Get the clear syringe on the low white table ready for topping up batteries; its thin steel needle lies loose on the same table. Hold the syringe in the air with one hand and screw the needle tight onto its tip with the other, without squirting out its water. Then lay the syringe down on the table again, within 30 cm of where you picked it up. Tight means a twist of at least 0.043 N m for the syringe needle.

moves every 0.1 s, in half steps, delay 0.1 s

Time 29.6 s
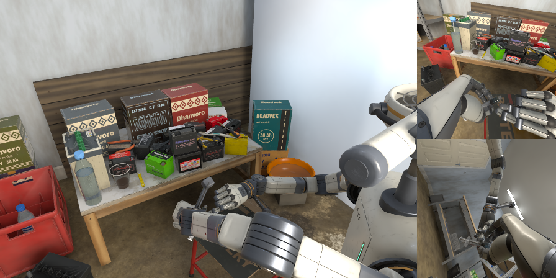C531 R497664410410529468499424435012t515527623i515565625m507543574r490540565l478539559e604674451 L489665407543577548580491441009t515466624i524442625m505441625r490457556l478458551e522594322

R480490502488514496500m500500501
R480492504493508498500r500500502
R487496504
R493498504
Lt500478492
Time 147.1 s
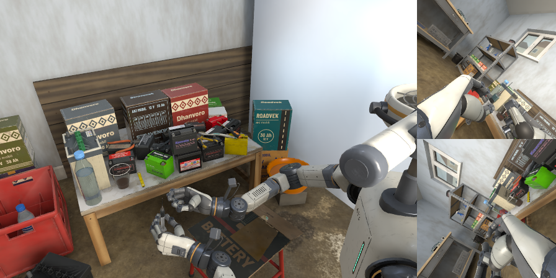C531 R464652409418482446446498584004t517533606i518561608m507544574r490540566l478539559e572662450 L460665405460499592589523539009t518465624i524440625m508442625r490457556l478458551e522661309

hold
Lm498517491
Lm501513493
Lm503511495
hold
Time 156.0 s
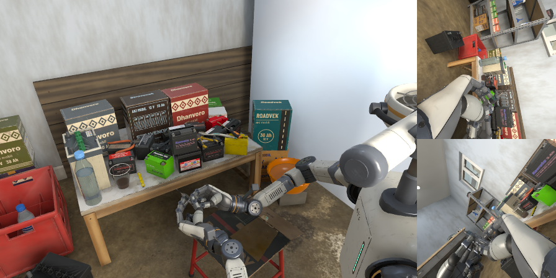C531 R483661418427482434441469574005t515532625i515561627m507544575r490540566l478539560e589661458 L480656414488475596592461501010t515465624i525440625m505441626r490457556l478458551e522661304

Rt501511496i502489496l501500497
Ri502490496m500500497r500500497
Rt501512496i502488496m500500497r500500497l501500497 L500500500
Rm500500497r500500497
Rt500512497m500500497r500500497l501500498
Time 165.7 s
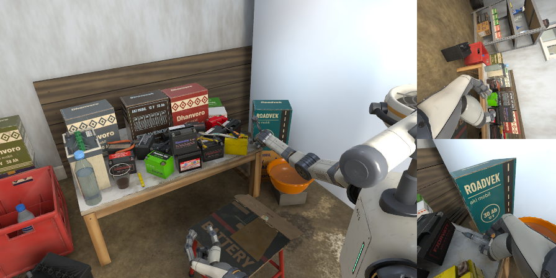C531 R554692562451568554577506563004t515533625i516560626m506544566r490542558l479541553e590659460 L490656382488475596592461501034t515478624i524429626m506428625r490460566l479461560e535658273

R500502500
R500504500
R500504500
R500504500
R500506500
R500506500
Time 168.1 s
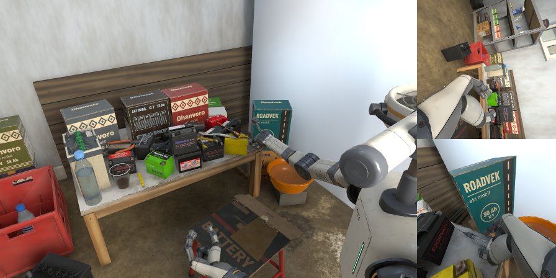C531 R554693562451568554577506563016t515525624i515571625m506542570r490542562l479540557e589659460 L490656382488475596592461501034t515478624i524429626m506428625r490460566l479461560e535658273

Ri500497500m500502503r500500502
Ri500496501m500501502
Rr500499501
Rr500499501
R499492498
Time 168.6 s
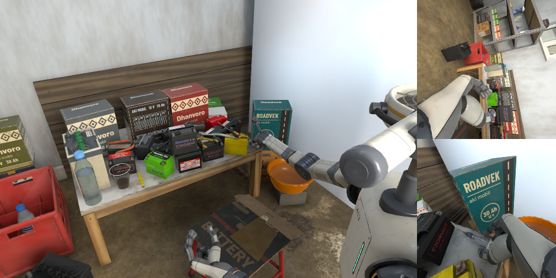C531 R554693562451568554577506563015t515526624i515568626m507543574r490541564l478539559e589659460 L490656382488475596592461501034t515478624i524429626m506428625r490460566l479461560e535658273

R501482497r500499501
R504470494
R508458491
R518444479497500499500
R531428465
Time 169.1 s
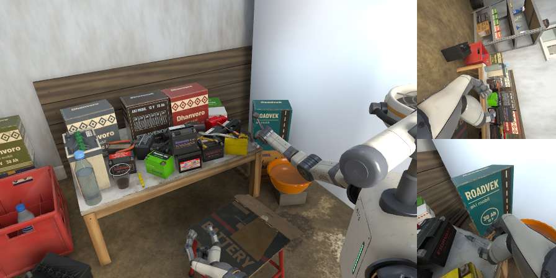C531 R555686561451568554577506563015t515526624i515567626m507543574r490540566l478539559e592660460 L490656382488475596592461501034t515478624i524429626m506428625r490460566l479461560e535658273

R537420458
R538418456
R540418455
R539420458
R531436467e525494505
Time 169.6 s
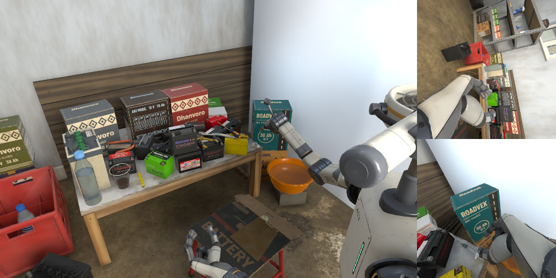C531 R566664549451569554578506563015t515526624i515567626m507543574r490540566l478539559e603665459 L490656382488475596592461501034t515478624i524429626m506428625r490460566l479461560e535658273

R522456476
R511476488500500500500
hold
R500500500
hold
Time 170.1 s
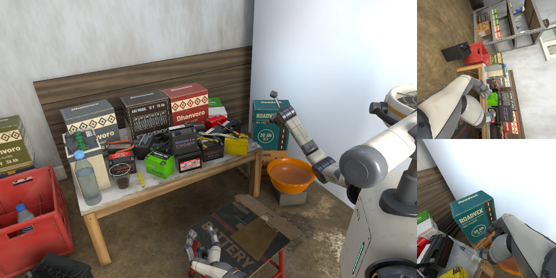C531 R569656545451569554578506563015t515526624i515567626m507543574r490540566l478539559e606664459 L490656382488475596592461501034t515478624i524429626m506428625r490460566l479461560e535658273

hold
hold
hold
hold
hold
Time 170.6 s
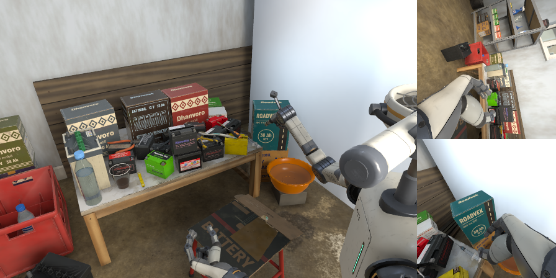C531 R569656545451569554578506563015t515526624i515567626m507543574r490540566l478539559e606663459 L490656382488475596592461501034t515478624i524429626m506428625r490460566l479461560e535658273

hold
hold
hold
hold
hold
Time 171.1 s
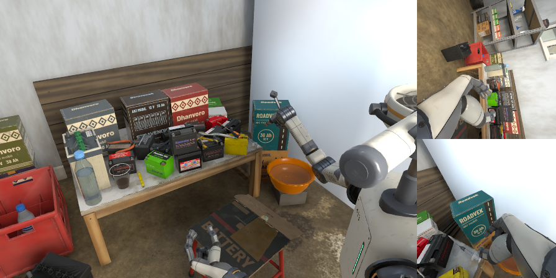C531 R569656545451569554578506563015t515526624i515567626m507543574r490540566l478539559e606663459 L490656382488475596592461501034t515478624i524429626m506428625r490460566l479461560e535658273

done
